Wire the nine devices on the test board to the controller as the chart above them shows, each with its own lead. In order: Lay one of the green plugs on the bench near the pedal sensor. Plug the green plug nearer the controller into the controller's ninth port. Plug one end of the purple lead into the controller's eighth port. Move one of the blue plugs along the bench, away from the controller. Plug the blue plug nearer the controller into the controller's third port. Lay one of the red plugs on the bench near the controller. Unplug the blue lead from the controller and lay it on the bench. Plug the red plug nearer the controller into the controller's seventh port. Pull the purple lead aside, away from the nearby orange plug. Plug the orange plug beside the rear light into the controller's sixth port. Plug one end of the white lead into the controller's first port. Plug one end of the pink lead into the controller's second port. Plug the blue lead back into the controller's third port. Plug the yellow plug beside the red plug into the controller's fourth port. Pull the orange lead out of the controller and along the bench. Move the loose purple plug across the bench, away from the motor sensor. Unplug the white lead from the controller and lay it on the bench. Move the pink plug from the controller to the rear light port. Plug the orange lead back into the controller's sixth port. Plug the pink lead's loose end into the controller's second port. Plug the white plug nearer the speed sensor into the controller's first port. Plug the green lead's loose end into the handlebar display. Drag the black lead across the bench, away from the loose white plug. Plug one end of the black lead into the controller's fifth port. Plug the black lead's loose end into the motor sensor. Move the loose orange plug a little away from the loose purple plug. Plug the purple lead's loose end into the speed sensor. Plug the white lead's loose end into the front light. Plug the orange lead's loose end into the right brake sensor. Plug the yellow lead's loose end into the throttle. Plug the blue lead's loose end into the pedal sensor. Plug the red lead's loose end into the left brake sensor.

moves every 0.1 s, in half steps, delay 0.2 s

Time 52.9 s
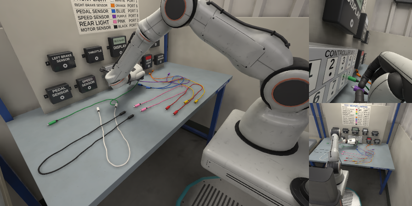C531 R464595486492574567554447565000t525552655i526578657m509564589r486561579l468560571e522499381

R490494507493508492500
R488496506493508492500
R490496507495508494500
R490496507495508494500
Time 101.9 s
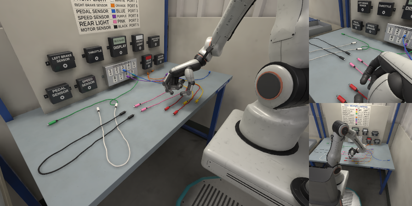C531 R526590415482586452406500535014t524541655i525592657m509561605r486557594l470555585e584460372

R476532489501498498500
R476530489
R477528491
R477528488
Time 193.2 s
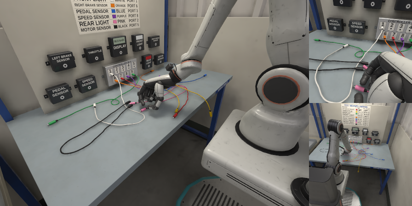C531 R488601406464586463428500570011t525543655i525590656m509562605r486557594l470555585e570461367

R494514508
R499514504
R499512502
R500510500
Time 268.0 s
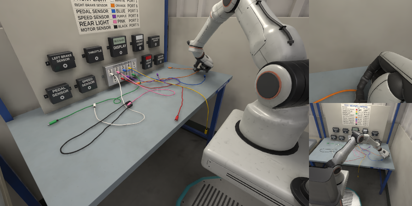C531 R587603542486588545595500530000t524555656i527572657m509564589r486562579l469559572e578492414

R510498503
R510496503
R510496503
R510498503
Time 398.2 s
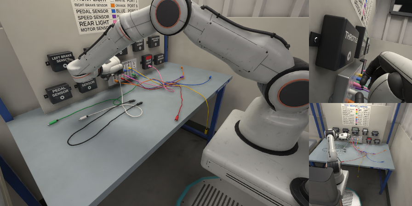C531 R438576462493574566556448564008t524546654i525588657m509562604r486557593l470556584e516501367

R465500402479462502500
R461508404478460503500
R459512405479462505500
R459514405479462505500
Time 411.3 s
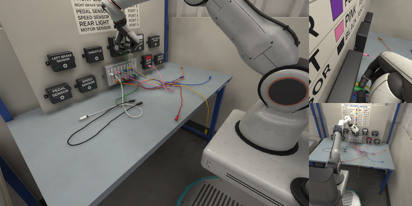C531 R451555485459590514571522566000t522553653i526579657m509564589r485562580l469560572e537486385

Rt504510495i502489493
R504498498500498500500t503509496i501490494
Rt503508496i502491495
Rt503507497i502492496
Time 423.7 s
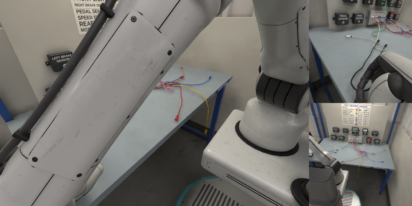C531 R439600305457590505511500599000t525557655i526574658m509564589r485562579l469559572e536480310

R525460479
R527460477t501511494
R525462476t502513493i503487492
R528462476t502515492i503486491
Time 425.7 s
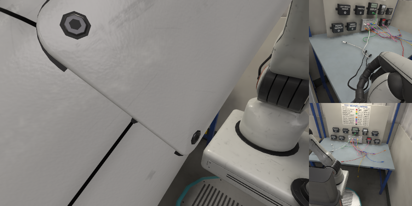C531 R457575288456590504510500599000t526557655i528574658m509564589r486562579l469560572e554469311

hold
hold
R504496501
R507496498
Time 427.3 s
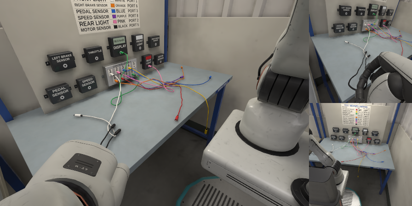C531 R460573283456590503508500600000t526557655i528574658m509564589r486562579l469560572e556468311

R508496493
R508496493
R508496493498498499500
R508494493
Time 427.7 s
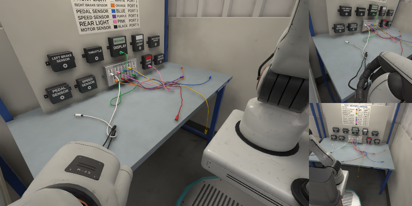C531 R462572282456590503507500600000t526557655i528574658m509564589r486562579l469560572e557468310

R508494493500498500500
R508496493
R508496493
R508494493
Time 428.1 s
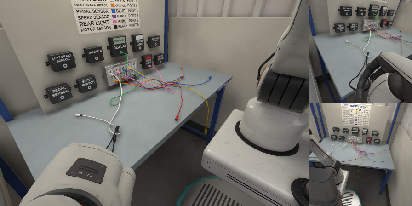C531 R463572280457590502505500600000t526557655i528574658m509564589r486562579l469560572e558467310

R508494493500498500500
R508496493
R508496493
R508496493500498500500
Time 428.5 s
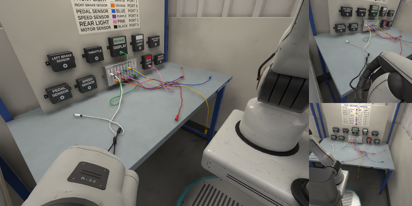C531 R465571278456590502504500600000t526557655i528574658m509564589r486562579l469560572e559467310

R508496493
R508496493
R508494493
R506494495500498500500
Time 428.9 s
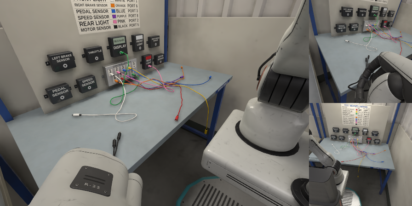C531 R466570276456590502504500600000t526557655i528574658m509564589r486562579l469560572e559467309

R506494495
R508496493
R508496493499498502500
R508496493
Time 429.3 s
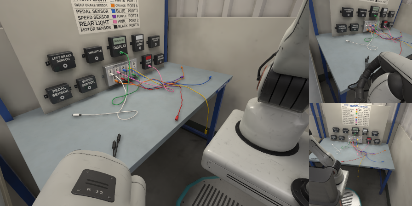C531 R468569274456590501503500600000t526557655i528574658m509564589r486562579l469560572e560467309

R508494493
R508494493
R508496493500498500500
R506496495
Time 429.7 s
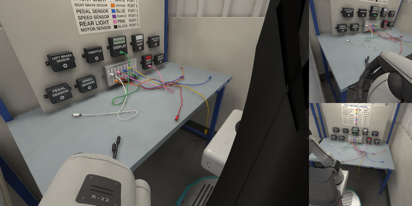C531 R469568272456590501502500600000t526557655i528574658m509564589r486562579l469560572e561467309

R506496495
R505496494498498499500
R504498495
R503498500
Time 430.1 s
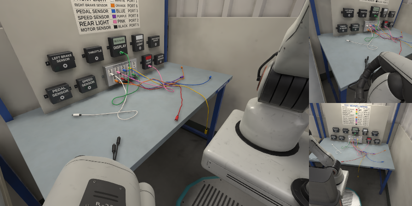C531 R470568270456590500501500600000t526557655i528574658m509564589r486562579l469560572e562467309

hold
hold
R488498516500504500500
R473496530500508500500
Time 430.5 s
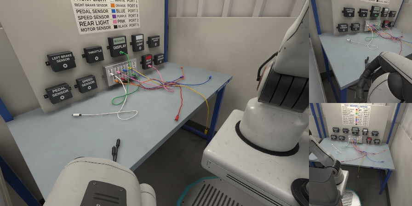C531 R471568269456590499500501600000t526557655i528574658m509564589r486562579l469560572e562466309

R463498540500510500500
R458500543500510500500
R454506548500512500500
R451510553502512501500
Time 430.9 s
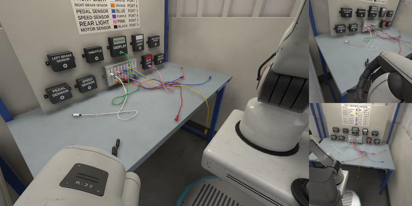C531 R463568277457590502507501600000t526557655i528574658m509564589r486562579l469560572e558467310

R447512555502514501500t500512494i501488493
R444514558500516500500t500514493i501486492
R443518560500516500500t500513493i501487492
R442520562500516503500t500514492
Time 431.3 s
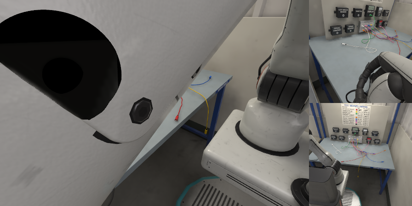C531 R453570287457590507516500599000t526557655i529574658m509564589r486562579l469560572e552470310

R442524562500514503500t501516491i502485489
R441526563502516501500t502518490i504483488
R442530562502516501500t502520489i504481487
R443532560500516503500t502521487i504479485
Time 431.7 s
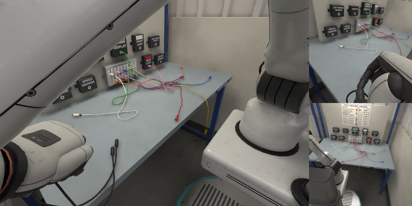C531 R440575301459590512528500596000t525557656i527574658m509564589r486562579l469560572e542475311

R443536560500516503500
R447538558500516503500
R451540553500514503500
R453540550500514500500
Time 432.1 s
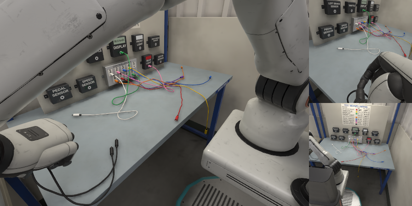C531 R427583315461590518540500592000t525557656i527574658m509564589r486562579l469560572e530485312

R458542546500514500500
R465544541500512503500
R469548535500510503500
R475546527500510503500
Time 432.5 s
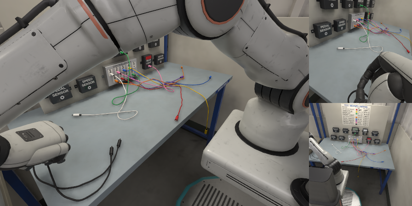C531 R417593326463590522550499586000t525557656i527574658m509564589r486562579l469560572e519498315

R484544518500508503500
R492540511500506503500
R499526504
R502514501
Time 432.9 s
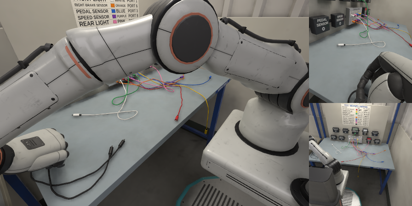C531 R412604331465590525557499582000t525557656i527574658m509564589r486562579l469560572e512510316

R503504500500500500500
Rt502518490i503483488
Rt502513493i503487492m500501498r500501499l500500499
Rt501511494i502489493m500501499
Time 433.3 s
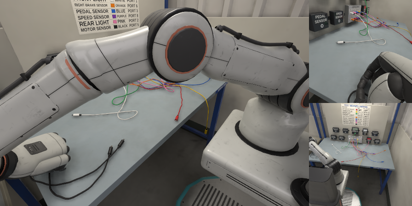C531 R411607332465590526558499582000t525557656i527574658m509564589r486562579l469560572e510514316

Rl501500500
Rm500500501r500499500l501500501
R503496500
Rr499500501
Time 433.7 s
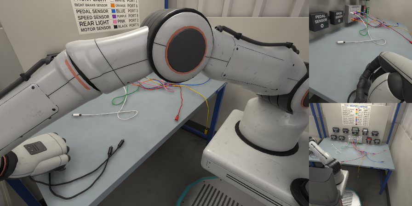C531 R411607332465590526558499582000t526557656i528574658m509565588r486562578l469560571e510514316

hold
R503498500
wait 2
R516498512
R526498522
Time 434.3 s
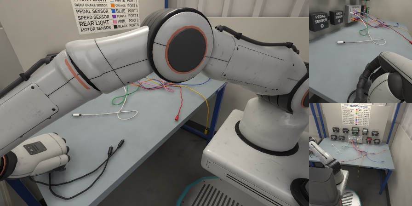C531 R411607331465590526558499582000t526557656i528574658m509565588r485562579l468560572e510513316

R529496524
R526496519t500513493i501487492
R518496513t500515492i501485490
Rt500517491i500484489
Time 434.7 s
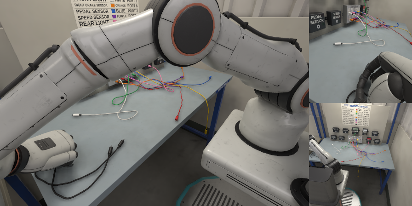C531 R417607336464590526557499582000t527557656i530574658m509565588r485562579l468560572e513506318

R502498501t499516491
Rt500512493i501489492r500500499
Rt501511494i502489493
Rt500510494i501490493
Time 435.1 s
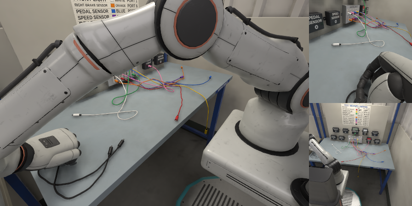C531 R417607336465590526558499582000t525557656i527574658m509565588r485562579l468560572e513505318

Rt499503496i499498495m500498505r500498503l501499502
Rt498492499i497510498m500499508r501495507l501498505
Rt499486500i497516499m499499511r500498509l502495509
Rt499486501i497515501m499499507r500499507l501497510
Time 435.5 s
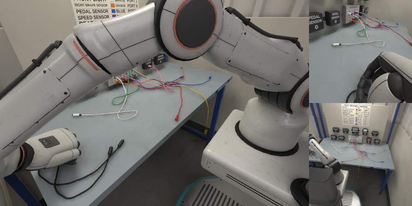C531 R417607337465590526558499582000t525557654i527575657m509563592r486560581l469559573e513506318

Rm500500504
Rt500498500i500502500m500500503r500500503
Rm500500503r500500503
Ri500499500m500500503r500500503
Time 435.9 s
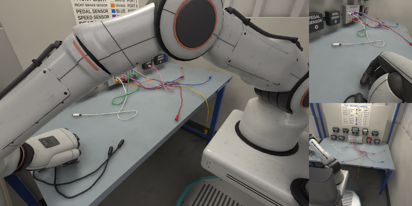C531 R417607337465590526558499582013t524542655i524591657m509562601r486558590l469555584e513506318

Rm500500503
R503492500r500499502
R504474501
R508450499499504502500m500500501
R519422494500514503500
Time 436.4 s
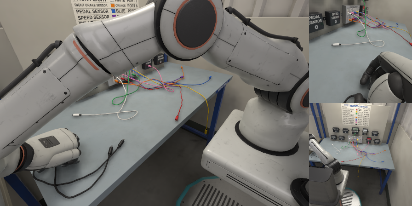C531 R417606336465590526558499582012t524543655i524591657m509562605r486557593l469555584e513505318

R529412491502526501500t500498500i500501500
R534426488503534500500
R534448488504534501500
R531470488504528501500
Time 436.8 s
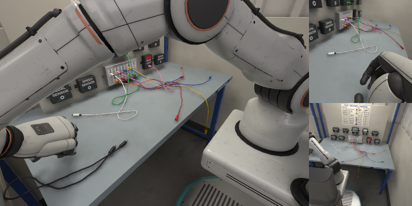C531 R421592336466589529565500576013t524542655i525591657m509562605r486557594l470555584e516499318

R523482492503520500500
R512492497
hold
R504500501
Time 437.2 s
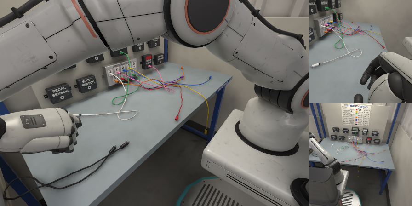C531 R427583333473589537580499560015t524541655i525592657m509562606r486557594l470555584e516501317

hold
B500498500
B500487500
B500472500
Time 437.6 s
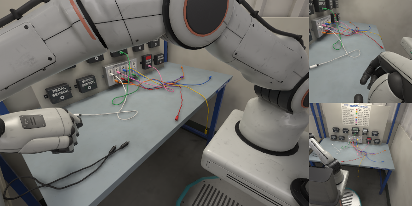C531 R427583334473589538580499560015t524541655i525592657m509562606r486557594l470555584e515501317

B500460500
B500457501
B500465501
B500480500
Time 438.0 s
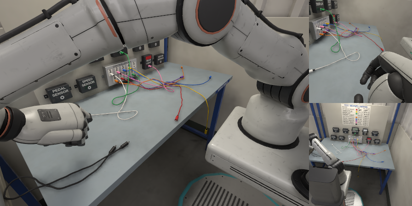C531 R434583342473589538580498560015t524541655i525592657m509562606r486557594l470555584e522501326

hold
hold
hold
hold
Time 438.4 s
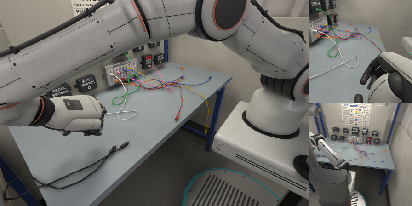C531 R441583349473589537580499560015t524541655i525592657m509562606r486557594l470555584e529501333

R506496502
R515494496500508500500
R526490492502518501500
R538488489503532502500
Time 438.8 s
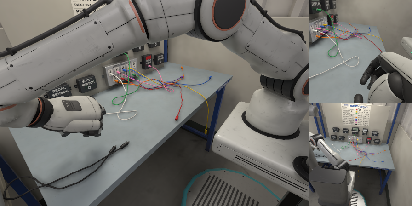C531 R441583349473589538580499560015t524541655i525592657m509562606r486557594l470555584e529501333

R547488487505544504500
R550494487505550504500
R550504487505550504500
R547522487504544501500
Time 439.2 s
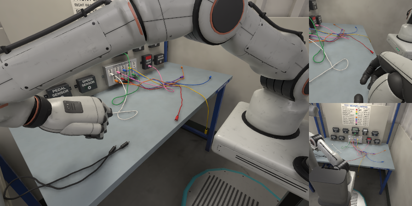C531 R448581347481587545591499541015t524541655i525592657m509562606r486557594l470555584e528503332

R544534491503536500500
R530538497502520501500
R516532499
R507518500
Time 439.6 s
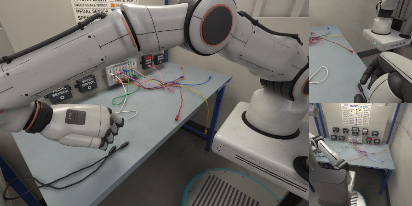C531 R459585344495586551600500510015t524541655i525592657m509562606r486557594l470555584e525508333

hold
hold
hold
R514512505498510499500i500501500
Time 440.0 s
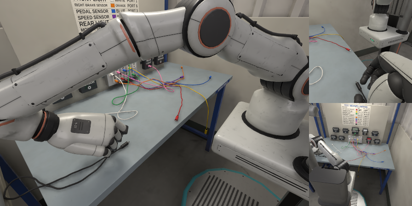C531 R460590344496585552600500507015t524541655i525592657m509562606r486557594l470555584e525508333

R526524512498522499500
R530530517500524500500
R528530516499524502500
R529528514497524500500
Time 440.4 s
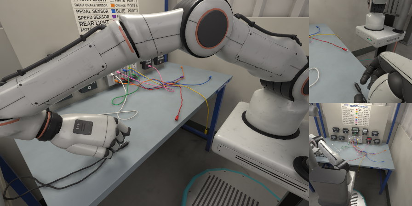C531 R463593345501586552600500499015t524541655i525593657m509562606r486557594l470555584e524509335

R529528514498524499500
R531528515498524499500
R528528513497524500500
R517522510
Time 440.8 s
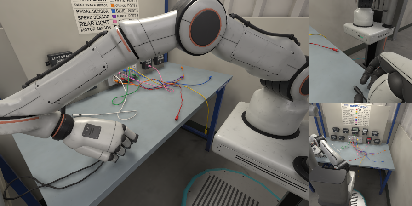C531 R470600348510586551598500480015t524541655i525593657m509562606r486557594l470555584e523509339

R508518503499504502500
R503514500
R503510500
R500504497
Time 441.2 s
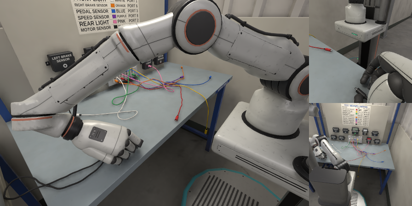C531 R473605350516586549595500469015t524541655i525593657m509562606r486557594l470555584e522509342

R496502495
R495500494
R496502495
hold
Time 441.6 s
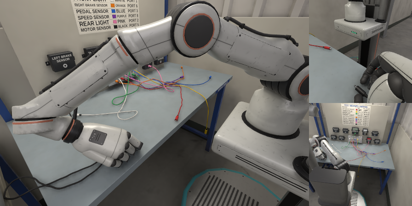C531 R473607349516586549595500469015t524541655i525593657m509562606r486557594l470555584e522511342

R501500498t500499500
Ri499500500
hold
hold
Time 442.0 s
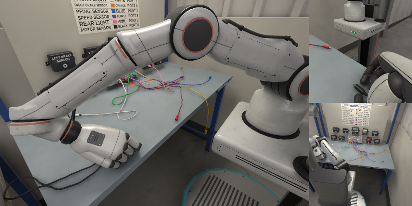C531 R472607348516586549595500469015t525541655i525593657m509562606r486557594l470555584e521512342

Rt500503500i500498500
Rt500505500i501495500
hold
Ri500495500
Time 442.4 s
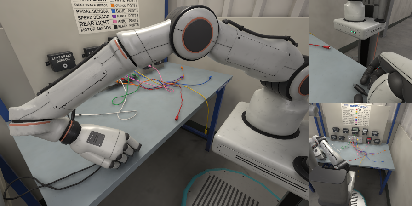C531 R472607348516586549595500469015t525541654i524592656m509562606r486557594l470555584e521512342

Rt499502500i500495500
Ri500495500
Rt499503500i500495500
Rt500503500i501495500
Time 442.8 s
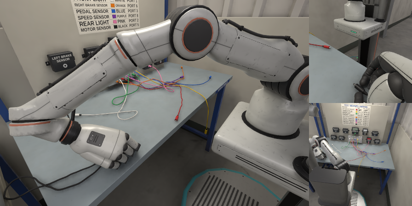C531 R472608348516586549595500469006t525546654i525585656m509562605r486557594l470555584e521512342

Rt500504500i501495500
Rt500504500i500498500
Rt500503499i500497498m500500499r500500499
Rt501509495i502490494m500500496r500500496l501501497
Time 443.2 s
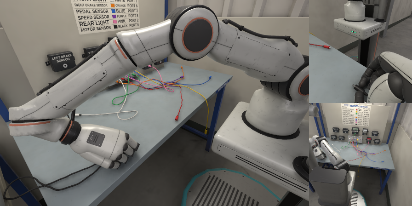C531 R472607348516586549595500469001t525549655i526580657m509562605r486557594l470555584e521512341

Rt502516492i504483490m500499495l501501496
Ri503485491m500500495r500500496
Rt502512496i500488494m500500495r500500496l501501496
Rt501507497i497492496m500500496r500500496
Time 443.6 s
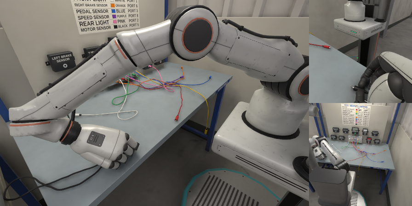C531 R472608348516586549595500469000t525551653i531578656m509561601r486557590l470556581e521512342

Rm500500496r500501496l500501497
Rt502507497m500500496r500501496l500501497
Rm500500496r500501496l500501497
R503496502m500500496r500501496l500501497
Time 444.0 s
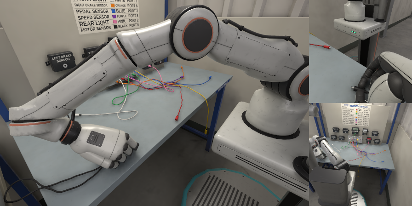C531 R472608348516586549595500469000t524551654i526578656m509562596r486557586l470557577e521512342

R503476502
R505450504m500502498r499502498l500501498
R508414506t503508497m500502498
R510390510r499502499
